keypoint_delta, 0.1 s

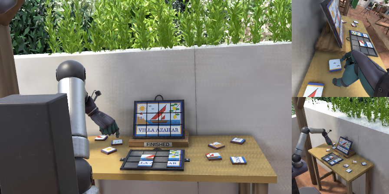R -202 444 1316, 6 94 35, 89 11 -44, 43, tips 15 7 124, 15 87 126, 6 43 74, -10 40 66, -22 39 60. Base. Camera 500, -1 20 98, 100 6 0

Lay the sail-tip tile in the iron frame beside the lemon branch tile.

R455511543499504493507494514t500500500m500500499r500500499l501500499
